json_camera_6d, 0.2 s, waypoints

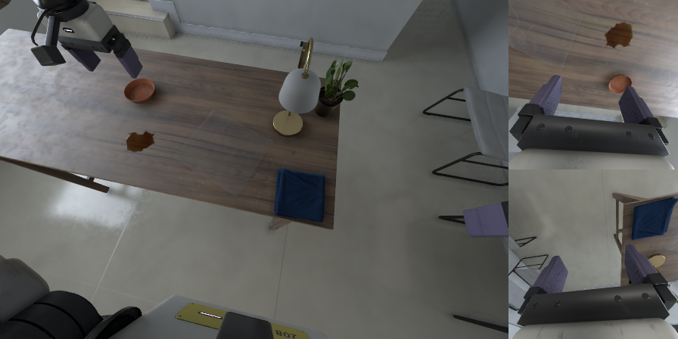R 369 86 254, 0 36 93, -98 -19 7, 94. L -315 -233 402, 0 36 93, -98 -19 7, 94. Base. Camera 572, 0 -36 -93
{"right": {"position": [0.369, 0.086, 0.254], "rotation": [-0.202, 0.913, -0.355, -0.979, -0.188, 0.073], "gripper": 0.094}, "left": {"position": [-0.315, -0.233, 0.402], "rotation": [-0.201, 0.913, -0.354, -0.979, -0.188, 0.073], "gripper": 0.094}, "base": [0.000, 0.000, 0.000]}

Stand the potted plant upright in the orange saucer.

{"right": {"position": [0.369, 0.086, 0.254], "rotation": [-0.202, 0.913, -0.355, -0.979, -0.188, 0.073], "gripper": 0.094}, "left": {"position": [-0.315, -0.233, 0.402], "rotation": [-0.201, 0.913, -0.354, -0.979, -0.188, 0.073], "gripper": 0.094}, "base": [0.000, 0.000, 0.000]}
